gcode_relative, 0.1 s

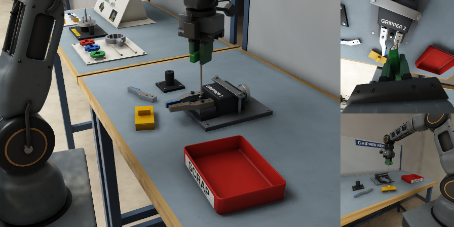R 483 162 175, 0 0 -100, 60 -80 0, 15. Base. Camera 177 -724 509, 22 86 -46, 96 -26 -3

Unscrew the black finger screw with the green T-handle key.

G91 G1 X1.1 Y-0.9 Z-3.2 A0.1 B-0.5 C-0.1 S0.0
